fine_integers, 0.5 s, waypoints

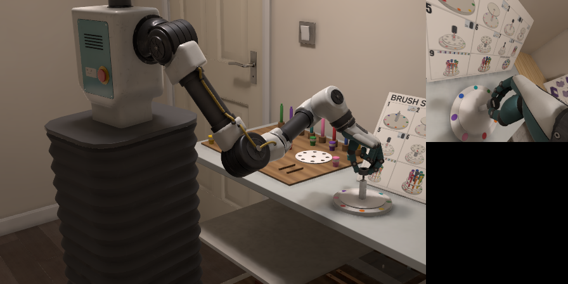R 435 -495 109, -4 -4 -100, 54 -84 1, 21, tips 16 27 124, 24 64 125, 6 63 125, -10 43 56, -22 42 50. Base. Camera -882 -1218 691, 67 67 -32, 70 -71 -3
43486,-49478,10938,29904,8766,-730,2140,1605,2683,12416,2420,6354,12511,649,6291,12511,-987,4294,5586,-2184,4175,5040,0,0,0

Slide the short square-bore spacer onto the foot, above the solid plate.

43169,-49722,9915,29893,8760,-599,665,1621,4785,11813,2252,5467,12226,592,5101,12011,-999,4317,5578,-2148,4178,5031,16,15,0
